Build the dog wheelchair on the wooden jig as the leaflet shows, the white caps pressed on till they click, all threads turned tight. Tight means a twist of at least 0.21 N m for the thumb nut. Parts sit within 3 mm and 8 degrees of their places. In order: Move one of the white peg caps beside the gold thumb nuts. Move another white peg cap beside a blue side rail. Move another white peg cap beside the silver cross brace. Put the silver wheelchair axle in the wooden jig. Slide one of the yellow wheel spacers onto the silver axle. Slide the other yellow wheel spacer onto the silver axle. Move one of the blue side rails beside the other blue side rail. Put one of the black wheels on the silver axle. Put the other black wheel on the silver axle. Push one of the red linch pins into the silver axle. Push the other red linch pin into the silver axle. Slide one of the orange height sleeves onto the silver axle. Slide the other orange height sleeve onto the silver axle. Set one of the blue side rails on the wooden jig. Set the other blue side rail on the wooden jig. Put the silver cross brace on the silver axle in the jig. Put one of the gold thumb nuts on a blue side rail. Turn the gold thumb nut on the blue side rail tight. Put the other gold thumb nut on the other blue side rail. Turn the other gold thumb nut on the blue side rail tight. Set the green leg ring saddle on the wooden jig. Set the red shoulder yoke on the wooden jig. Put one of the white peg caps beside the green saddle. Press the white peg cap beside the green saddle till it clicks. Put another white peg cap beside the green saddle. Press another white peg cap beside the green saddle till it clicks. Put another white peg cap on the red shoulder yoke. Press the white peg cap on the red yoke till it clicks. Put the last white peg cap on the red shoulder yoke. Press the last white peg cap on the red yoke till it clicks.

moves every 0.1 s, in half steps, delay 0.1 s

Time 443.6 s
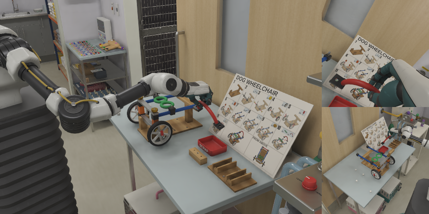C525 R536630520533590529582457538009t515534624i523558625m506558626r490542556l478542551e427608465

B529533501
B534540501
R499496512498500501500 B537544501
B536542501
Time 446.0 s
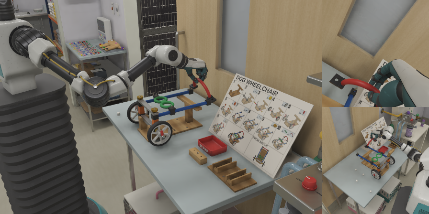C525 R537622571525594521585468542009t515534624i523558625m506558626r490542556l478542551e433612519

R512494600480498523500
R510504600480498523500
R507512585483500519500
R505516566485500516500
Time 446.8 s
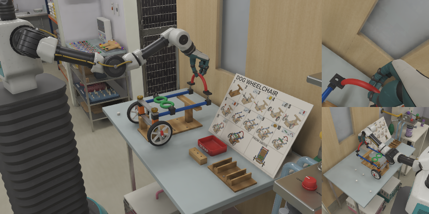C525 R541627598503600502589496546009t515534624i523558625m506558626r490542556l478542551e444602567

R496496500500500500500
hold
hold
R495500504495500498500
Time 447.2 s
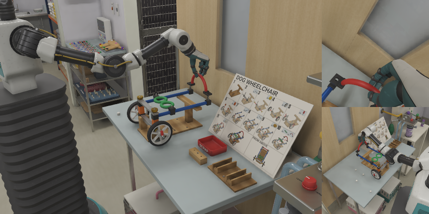C525 R541627598503600502589496546009t515534624i523558625m506558626r490542556l478542551e443602568

R494502505492500497500
R494502505492500497500
R494500501
R496500500
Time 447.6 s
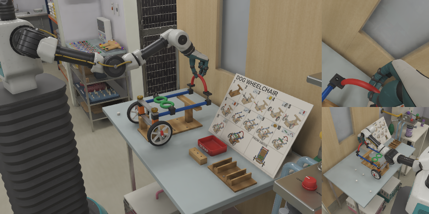C525 R540628599504600498589497546009t515534624i523558625m506558626r490542556l478542551e443602569

R496500500
R497500499
R496500500
R496500500
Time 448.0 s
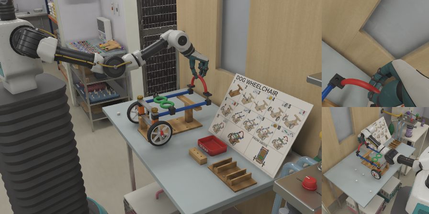C525 R540629599504600498589497546009t515534624i523558625m506558626r490542556l478542551e443603569

hold
R496498502
R495498503503500501500
R495498503
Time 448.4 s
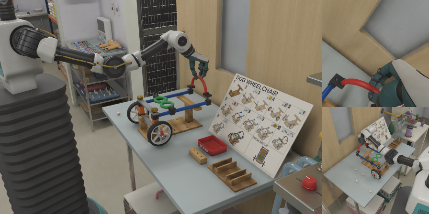C525 R540630599504600498589497546009t515534624i523558625m506558626r490542556l478542551e442603569

hold
Rt500520493i498489496r500501499
hold
R496496500
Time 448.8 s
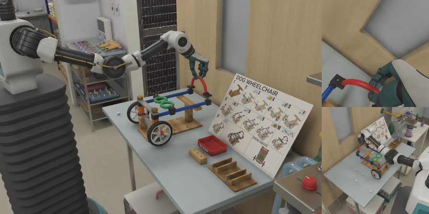C525 R540630599504600499589497546009t515534624i523558625m506558626r490543556l478542551e442603569

R495498498503502501500
hold
R497496499
R497496499500498500500
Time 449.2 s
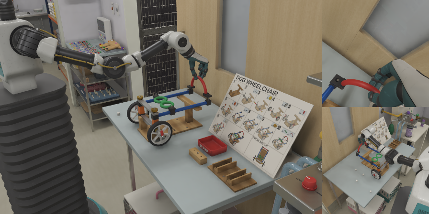C525 R540630599503600500589497545009t514534624i523558625m506558626r490543556l478542551e442604569

R499496498503498501500
R498498496
R497496495
hold
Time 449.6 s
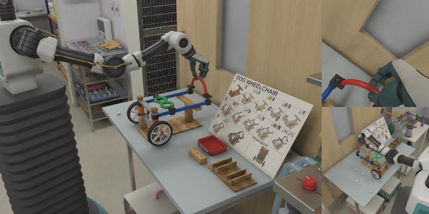C525 R540631599503600501589497546009t514534624i523558625m506558626r490543556l478542551e443603568

hold
hold
R496506502
R496514502
R496516500
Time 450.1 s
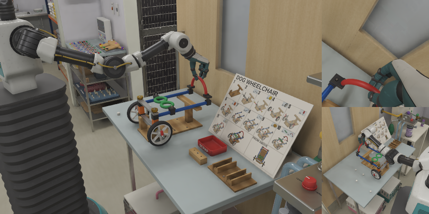C525 R541631598503600501589497546008t514534624i523558625m506558626r490543556l478542551e443603568

R496508500
R496502500
hold
hold
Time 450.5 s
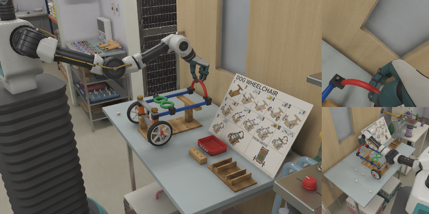C525 R540634598503600501589497546008t514534624i523558625m506558626r490543556l478542551e442604568

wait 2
R497496499
R496496497
R498496496
hold
Rt501515495i499492497m500492496
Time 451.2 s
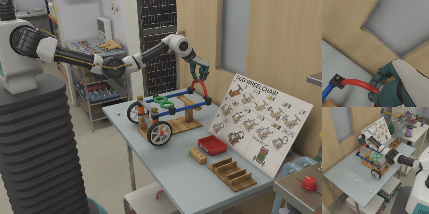C525 R541634598503600501589497546008t515534624i523558625m506558626r490543556l478542551e443604568

Rt500505499i500497499m500497499
Rt500499500i500501500m500501500
Rt500497500i500503500m500503500
Rt500495500i500505500m500505500
Rt500493500i500508500m500509500r500498504l501498503
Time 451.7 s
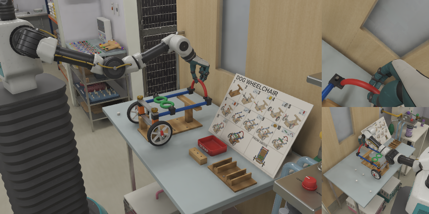C525 R541634598503600501589497546013t515531625i523560625m506560626r490543556l478542551e443604568

Rt500496500i500506500m500507500l500499503
Rm500504500r500498507l500499504
Rr500499505l500499502
Rm500499500r500500504l501497504
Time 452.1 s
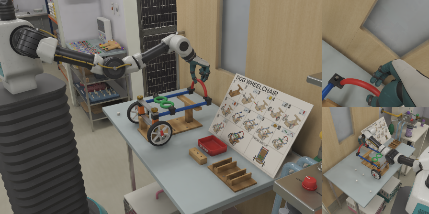C525 R541634598503600501589497546025t515527625i523566625m506567626r490540562l478541555e443604568

R496492500r500500502l501499504
R496476500r500500502
R496458500r500500502l500500502
R495446498l500500501
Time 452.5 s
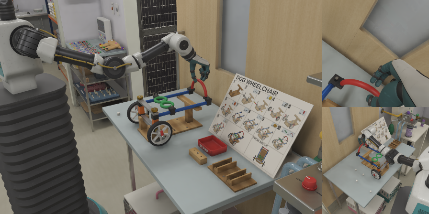C525 R541632598503600501589497546025t515527625i523567625m506566626r490540565l479539559e443603568

R493448499
R496464500
hold
hold
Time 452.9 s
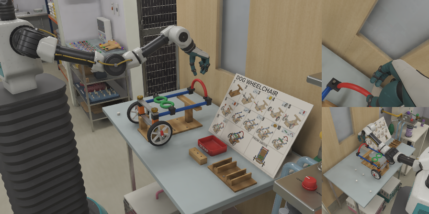C525 R540624598503600501589497546025t515527625i523567625m506566626r490540566l479539559e444600568

hold
hold
R474488510500504500500t500495500i500505500m500506500
R449480520500508500500
R421476533500514500500
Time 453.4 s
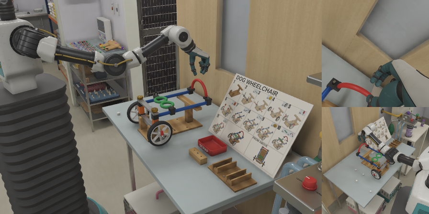C525 R539623598503600501589497545026t515526625i523567625m506567626r490541566l479539559e444601568

R403472539499518503500
R393474544499518503500
R392480547499518503500
R392500547499520503500
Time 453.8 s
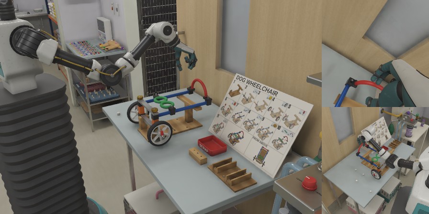C525 R522619606503600501593497535035t515522625i523571625m506572626r490541566l479539559e436614571

R395520545499520503500
R406548540499516503500
R419570534500514504500
R435590526499512503500
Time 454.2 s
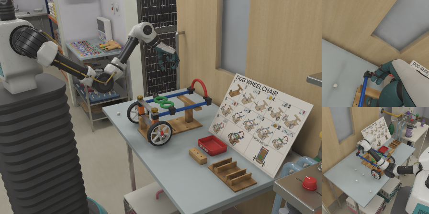C525 R502623614502600500597498523035t515522625i523571625m506572626r490541566l479539559e423625580

R448596520499510503500
R459606517
R467608514500504500500
R474612510500504500500
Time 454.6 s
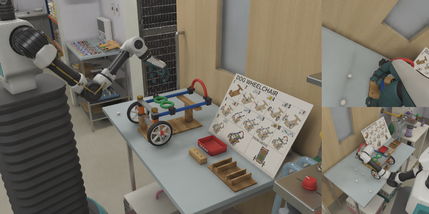C525 R491642619500600500599500516035t515522625i523571625m506572626r490541566l479539560e408636581

R479608508500504500500
R487594506
R493576503
R496552502
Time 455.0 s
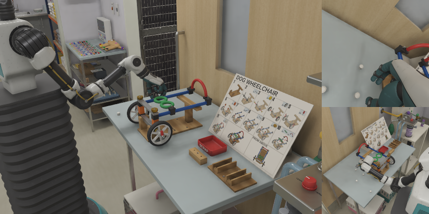C525 R487666621500600500599500514035t515522625i523571625m506572626r490541566l479539559e398643577

R496532500
R496512500
hold
hold
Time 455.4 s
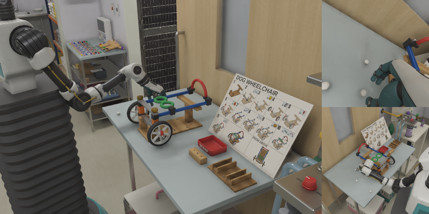C525 R487673621500600500599500514035t515522625i523571625m506572626r490541566l479539559e396644576

hold
R498516501
R498538501
R497550499
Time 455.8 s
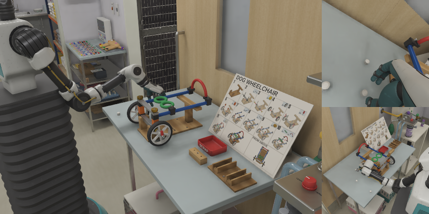C525 R487675621500600500599500514035t515522625i523571625m506572626r490541566l479539559e396644576

R499544498
R500534500
R498522501
R498510501
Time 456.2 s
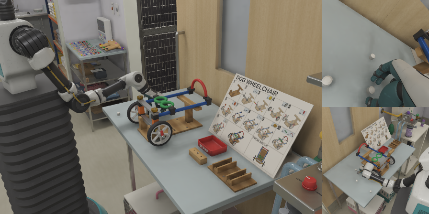C525 R487684621500600500599500514035t515522625i523571625m506572626r490541566l479539559e395644575

hold
hold
Rt500507500i500495500m500494500
hold
Rt500507500i500495500m500494500
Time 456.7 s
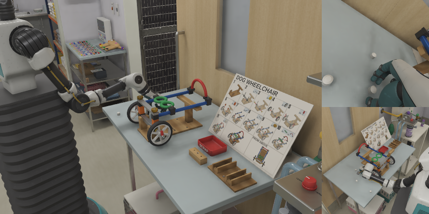C525 R487685621500600500599500514033t515523625i523571625m506571626r490541566l479539560e395645575

Rt500506500i500495500m500494500
Rt500505500i500495500m500494500
Rt500505500i500495500m500494500
Rt500505500i500495500m500494500
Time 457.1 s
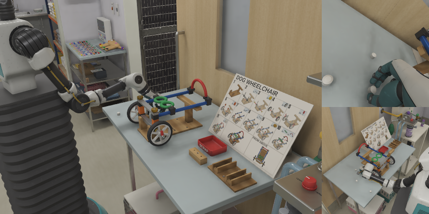C525 R487685621500600500599500514017t515531625i523564626m506563626r490541566l479539559e395645575

Rt500505500i500495500m500494500
Rt500501499i500494500m500499499
Rt500505498i500498499m500497498
Rt501511496i499497498m500495497r500500499l500500499
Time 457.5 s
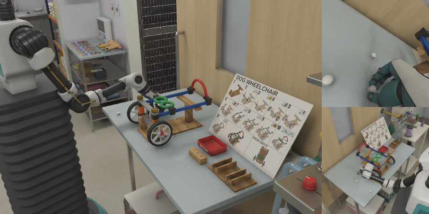C525 R487685621500600500599500514011t515533625i524559626m506559627r490541566l479539559e395645575

Rt501516495i499496498m500493497r500500497l501500497
Rt501513497
R496490500t501511497r500500497
R496482500r500500497l501500497
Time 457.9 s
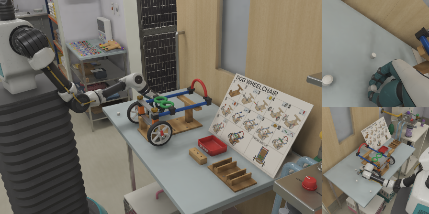C525 R487685621500600500599500514009t515535624i524559625m507559626r490540563l479539557e395645575

R498474501
R498470501500502500500r500500497
R498476501r500500497l500500498
hold
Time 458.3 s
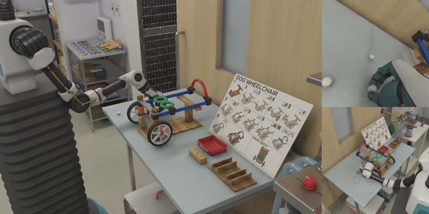C525 R487681621500600500599500513009t516535625i524559626m507559626r490540560l480539554e395644575

hold
Rm499494498r499501498l500501499
hold
hold
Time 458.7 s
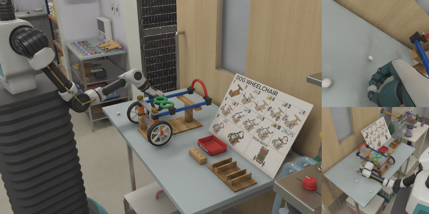C525 R487680621500600500599500513009t516535625i524559626m506559626r490541557l479540552e395644575

Rr500501499l500501499
R498498501
hold
Ri499494498r500502499l500501499
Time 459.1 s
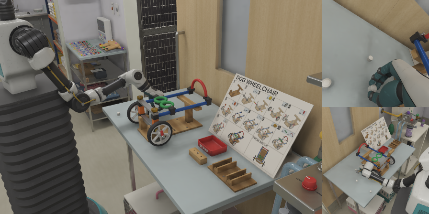C525 R487680621500600500599500513009t516535624i524559626m506558626r490542557l478541551e395644575

hold
hold
R497470499
R499442498
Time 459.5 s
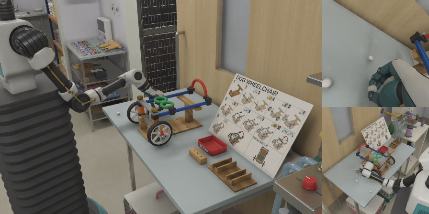C525 R487679621500600500599500513009t516535624i524559625m506558626r490543556l478542551e396644575

R498410496500498500500
R496394491500496500500
R498382486500494500500
R498382481500494500500t500512496m500494497
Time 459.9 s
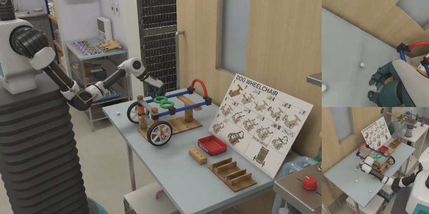C525 R487659619500600500599500515008t516535624i524559625m506558626r490543556l478542551e400642577

R498384472500490500500t500513496i499493498m500493497
R496392460500484500500t500510497i499494498m500494498
R498424435501476497500t500512497
R499458414501470497500t500512496
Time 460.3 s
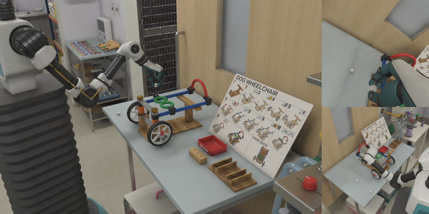C525 R487641613501600501597499523008t515535624i524559625m506558626r490543556l478542551e406639576

R498494412499470498500i498494498m500493497
R497514428500474500500t501514495i498493497
R495522456502482499500t501515495m500492496
R494516478502490499500
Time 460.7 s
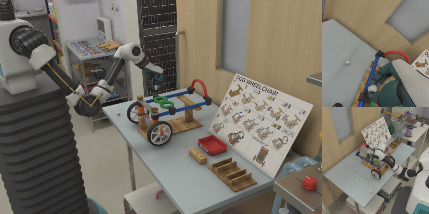C525 R488640596502600501591498542008t515536624i524559625m507558626r490543556l478542551e413640550

R495508494t501510497i499495498m499494497
hold
hold
Rm500495498
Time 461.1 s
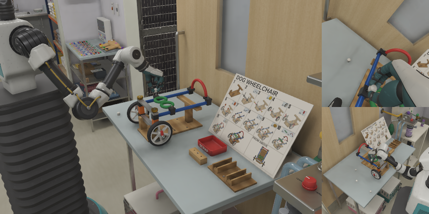C525 R487642595502600502590497544008t515535624i524559625m506558626r490543556l478542551e413639541

hold
hold
R498498501497500499500
R499500503495500498500
